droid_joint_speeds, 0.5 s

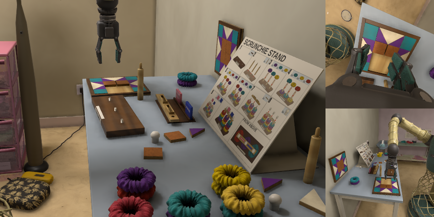R joints 118 8 55 98 -62 -59 -2, 695 128 120, 1 0 -100, 96 -27 1, 61. Torso joints 607. Base. Camera 110 -1238 474, 49 79 -36, 85 -52 3

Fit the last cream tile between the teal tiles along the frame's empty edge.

[0.15, 0.05, 0.10, -0.02, 0.15, -0.17, -0.08, 0.46, 0.002, 0.000, 0.000, 0.000]
